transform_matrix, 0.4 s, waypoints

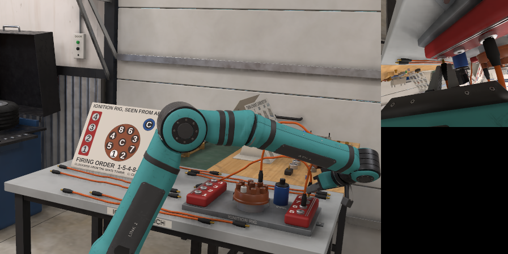R 631 -450 91, 42 70 -58, -86 51 0, 14. Base. Camera -795 -722 539, 87 45 -18, 46 -88 5
matrix: -0.293 -0.860 0.418 0.631 -0.498 0.511 0.700 -0.450 -0.816 -0.003 -0.578 0.091; gripper: 0.014
base: 0.000 0.000 0.000

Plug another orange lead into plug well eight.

matrix: -0.308 -0.859 0.408 0.632 -0.517 0.512 0.686 -0.450 -0.799 0.001 -0.602 0.105; gripper: 0.000
